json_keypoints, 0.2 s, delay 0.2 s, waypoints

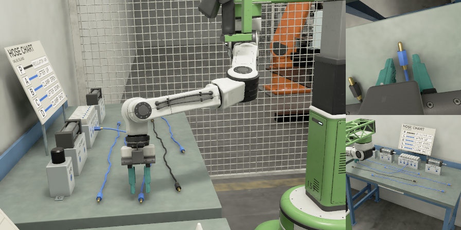R 773 441 32, 2 25 -97, 100 -8 0, 32. Base. Camera 778 1366 503, -11 -96 -27, -99 13 -4
{"arm": {"points": [770.6, 410.2, 147.6, 747.1, 442.6, 31.6, 798.5, 438.6, 31.5]}, "base": [0.0, 0.0, 0.000]}

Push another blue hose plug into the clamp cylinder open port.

{"arm": {"points": [768.3, 413.8, 133.4, 745.7, 447.1, 17.5, 797.0, 442.5, 17.6]}, "base": [0.3, -0.1, 0.000]}
